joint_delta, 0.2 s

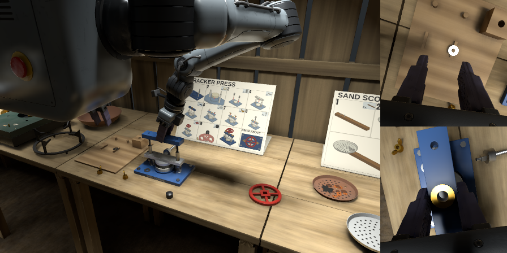R joints 87 27 -115 112 -44 -9 -100, 383 -13 155, 1 37 -93, 100 -3 0, 36. L joints 83 62 -111 124 -60 -33 -28, 401 287 153, 29 3 -96, 11 -99 1, 42. Torso joints 765. Base. Camera -368 -486 595, 82 40 -42, 43 -90 -2

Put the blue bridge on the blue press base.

R501501501499500502499464 L500500500500500500500500 B500500500
